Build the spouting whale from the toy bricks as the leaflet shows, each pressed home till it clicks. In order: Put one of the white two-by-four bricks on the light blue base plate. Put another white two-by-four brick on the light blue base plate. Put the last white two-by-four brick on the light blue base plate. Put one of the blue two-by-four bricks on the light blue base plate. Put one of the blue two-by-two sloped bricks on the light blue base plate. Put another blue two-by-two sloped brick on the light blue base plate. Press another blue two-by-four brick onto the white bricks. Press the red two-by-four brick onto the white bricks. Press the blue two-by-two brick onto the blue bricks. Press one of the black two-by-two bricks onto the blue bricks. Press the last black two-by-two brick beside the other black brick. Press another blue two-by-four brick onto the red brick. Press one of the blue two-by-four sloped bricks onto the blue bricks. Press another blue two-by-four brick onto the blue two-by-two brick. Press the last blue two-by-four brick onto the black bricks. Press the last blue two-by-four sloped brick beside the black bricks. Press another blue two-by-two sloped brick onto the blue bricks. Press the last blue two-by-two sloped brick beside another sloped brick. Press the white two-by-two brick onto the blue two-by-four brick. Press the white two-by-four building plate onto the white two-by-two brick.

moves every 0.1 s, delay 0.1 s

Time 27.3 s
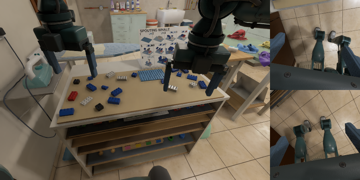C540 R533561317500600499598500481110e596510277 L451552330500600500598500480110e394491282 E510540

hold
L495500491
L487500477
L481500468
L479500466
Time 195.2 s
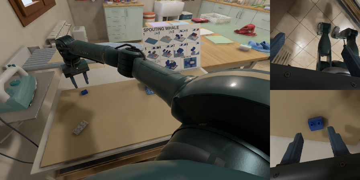C543 R425609374500600500418500443044e492554339 L396550230499600500572500569110e396500154 E455543

R499521500500500500495
R500514501
R500510500
R499505500
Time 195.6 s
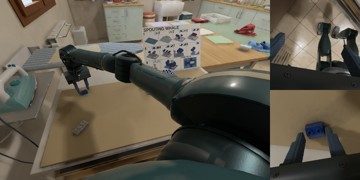C543 R425619374500600500418500443039e490557337 L396550230499600500572500569110e396500154 E455543

hold
hold
R500500500500500500480
hold
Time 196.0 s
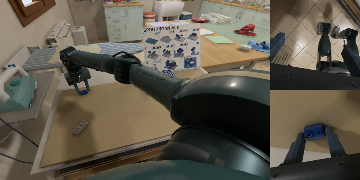C543 R425620374500600500418500443039e489558336 L396550230499600500572500569110e396500154 E455543

hold
hold
R500498500
R500489500
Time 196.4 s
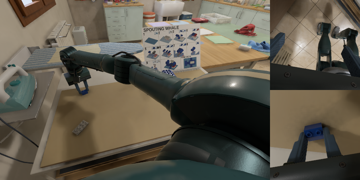C543 R425620374500600500418500443030e489558336 L396550230499600500572500569110e396500154 E455543

R501478500
R505467500500502500500
R512460500499504500500
R525460502499505500500
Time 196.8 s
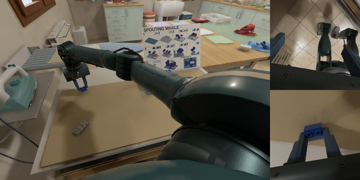C543 R425612374500600500417500444030e492555339 L396550230499600500572500569110e396500154 E455543

R538465504499506500500
R548474505499506500500
R552481505499506499500
R555489505499506499500
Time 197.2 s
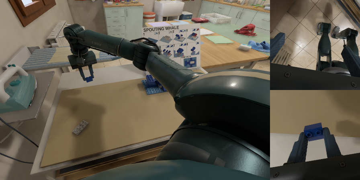C543 R439597375499600500413499451030e509551347 L396550230499600500572500569110e396500154 E455543

R556492505499506499500
R557496505499506500500
R557499505499506500500
R556500506500506500500
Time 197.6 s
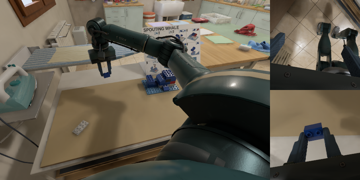C543 R463592377500600500409500459030e531551350 L396550230500600500572500569110e396500154 E455543

R556501506500507499500
R556501506499507499500
R557501505499506500500
R557500505500506500500
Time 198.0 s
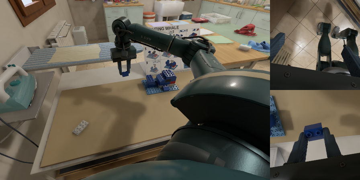C543 R486592379500600500405500468030e553550347 L396550230500600500572500569110e396500154 E455543

R555500505500506500500
R550502505499505500500
R542503505500505500500
R530507503500504499500
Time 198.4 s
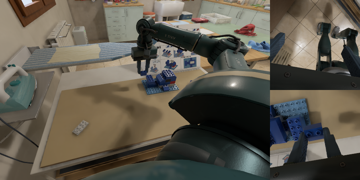C543 R509593381500600500403500476030e571547339 L396550230499600500572500569110e396500154 E455543

R520509502
R510507501500501500500
hold
hold
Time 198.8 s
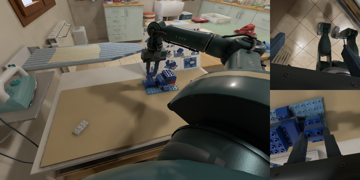C543 R518595382500600500402500479030e577545335 L396550230499600500572500569110e396500154 E455543

hold
R500508500
R501515501499500499500
R501516501
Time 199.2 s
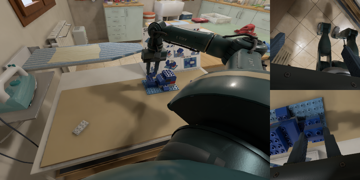C543 R518596382500600500402500480030e578545335 L396550230499600500572500569110e396500154 E455543

R500511501
R500508500
R500507500
R500509500
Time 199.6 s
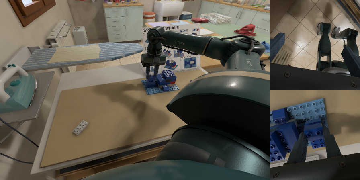C543 R519602382501600499402500480030e577546335 L396550230499600500572500569110e396500154 E455543

R500511500
R500512500
R500509500500500500500
hold
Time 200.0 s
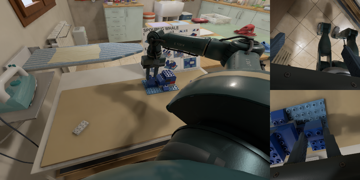C543 R519603382500600500402500480030e577546336 L396551230499600500572500569110e396500155 E455543

hold
R500505500
R500501500499500500511
R500500500
hold
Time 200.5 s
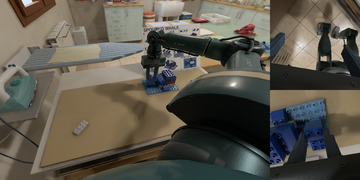C543 R519603382501600500402500480033e577546335 L396550230499600500572500569110e396500154 E455543

hold
R500498500
R500491501
R503482501501501500500
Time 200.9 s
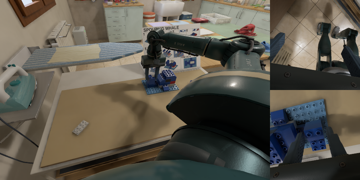C543 R519603382500600499402500480041e577546335 L396550230499600500572500569110e396500154 E455543

R516479502501505500500
R531482504500510501506
R544489506499514501500
R550495507500515500500
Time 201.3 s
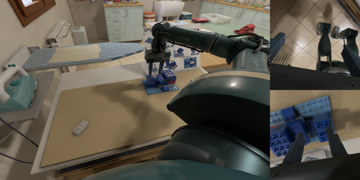C543 R525596383500600500401500487046e581543332 L396550230499600500572500569110e396500154 E455543

R553499507500515500500
R553500508500515500500
R554501508500516500500
R553501508500516500500
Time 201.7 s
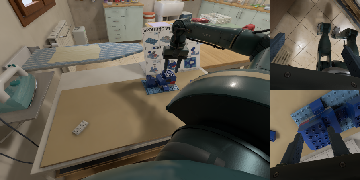C543 R547594385500600500400500509047e590537324 L396550230499600500572500569110e396500154 E455543

R553500507500515500500
R552501507500515500500e508497490
R552505508500515500500
R548511507500515499500
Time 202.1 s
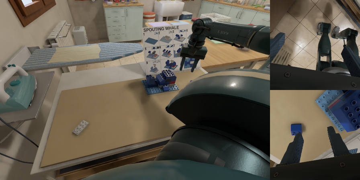C543 R569595388499600500405499531047e594533317 L396550230499600500572500569110e396500154 E455543

R531522504500510499500
R513531502500505499500
R502530501
R500523500
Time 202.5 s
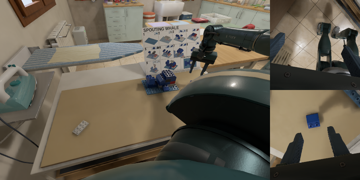C543 R583603390500600500411500545047e594534317 L396551230499600500572500569110e396500154 E455543

R500512500
hold
hold
hold
R501508498500501500497
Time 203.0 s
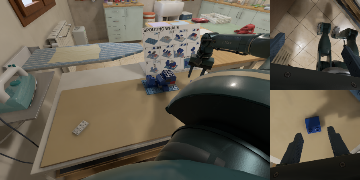C543 R583609390500600500411500545047e594535318 L396551230499600500572500569110e396500154 E455543

R501517496500501500497
R501521497
R500519499500500500495
R500514500
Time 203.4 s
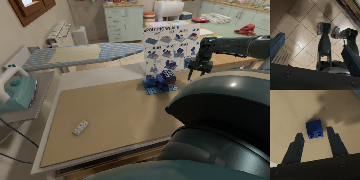C543 R583615389500600500411500546044e593535319 L396551230499600500572500569110e396500154 E455543

R500510500
hold
hold
hold
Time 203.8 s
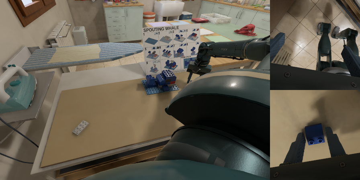C543 R583619389500600500411500546039e593536320 L396551230499600500572500569110e396500154 E455543

R500500500500500500480
hold
hold
hold
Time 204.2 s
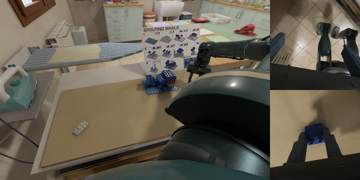C543 R583619389500600500411500546031e593536320 L396551230499600500572500569110e396500154 E455543

R500495500
R500486500
R500474500
R500464500
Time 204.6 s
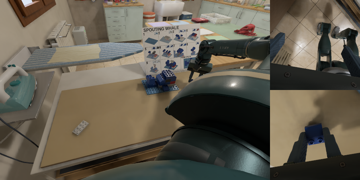C543 R583615389500600500411500546030e593535319 L396551230499600500572500569110e396500154 E455543

R499457500e506496491
R497452500500499501500e505497493
R486459499500495501500e502499498
R468475499500490500500
